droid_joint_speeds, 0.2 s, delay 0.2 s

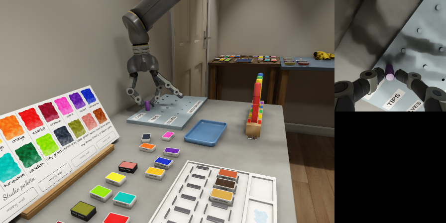R joints -51 75 -32 51 12 75 110, 634 439 52, -1 -5 -100, -29 -96 5, 18, tips 0 -22 175, 30 121 161, 0 19 177, -30 125 157. Torso joints 829. Base. Camera -135 738 302, 84 -42 -34, -46 -89 -4

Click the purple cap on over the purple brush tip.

[0.00, 0.00, 0.00, 0.00, 0.00, 0.00, 0.00, 0.85, 0.000, 0.000, 0.000, 0.000, -0.007, 0.004, 0.000, 0.000, 0.000, 0.000, -0.009, 0.009, 0.000, 0.000, 0.000, 0.00]
